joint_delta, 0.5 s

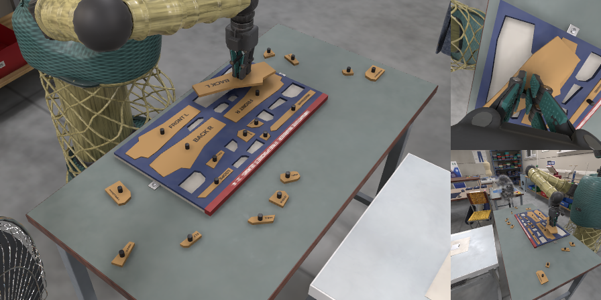R joints 118 27 70 125 -73 -71 -1, 534 27 68, 1 0 -100, 100 3 1, 11. Torso joints 491. Base. Camera 1214 -1047 996, -40 58 -71, 83 56 -1

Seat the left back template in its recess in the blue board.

R476488522554473502322489 B500500500
